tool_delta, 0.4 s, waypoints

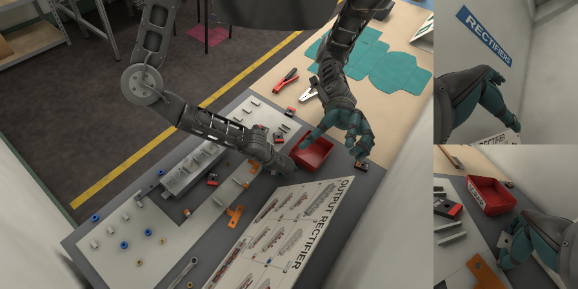R 238 813 465, 3 99 11, 99 -1 -17, 24, tips 16 20 107, 17 73 108, 6 44 68, -10 41 59. L 225 411 297, -67 15 -73, -40 75 53, 96, tips 15 12 123, 21 -106 124, 4 -106 125, -13 -107 122. Base. Camera 805, 2 81 58, 100 -3 0

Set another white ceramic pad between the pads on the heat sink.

R501500494500500500485t500505499i501496498m500500495r500502497 L500500500m500500500 B500500500
